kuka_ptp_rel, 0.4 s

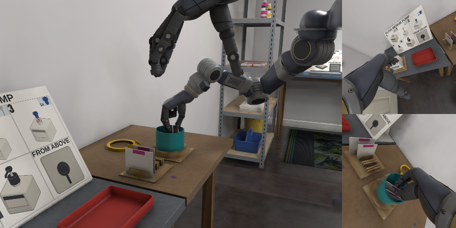R joints 51 55 -78 105 34 -75 34, 528 -163 93, 6 -1 -100, 98 18 5, 1, tips 15 38 125, 24 55 126, 7 55 126, -10 42 59, -22 41 54. L joints 83 94 -47 102 90 -96 20, 415 375 355, 0 0 -100, -100 0 0, 96, tips 15 12 123, 21 -106 124, 4 -106 125, -13 -107 122, -28 -104 102. Torso joints 547. Base. Camera 389 835 399, 14 -96 -24, -99 -15 0

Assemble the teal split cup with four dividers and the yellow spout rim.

R: PTP_REL {A1 -0.87, A2 2.37, A3 1.22, A4 0.64, A5 2.04, A6 -1.60, A7 0.99}
R: GRIP(13.1)
R: SET_thumb({thumb_x -0.2, thumb_y -4.3, thumb_z -0.1})
R: SET_index({index_x -0.1, index_y 4.7, index_z 0.0})
R: SET_middle({middle_x 0.0, middle_y 5.6, middle_z 0.0})
R: SET_ring({ring_x 0.2, ring_y -1.7, ring_z 4.3})
R: SET_little({little_x -0.4, little_y 0.0, little_z 1.6})
L: PTP_REL {A1 0.03, A2 -0.10, A3 -0.06, A4 0.09, A5 -0.07, A6 0.05, A7 0.01}
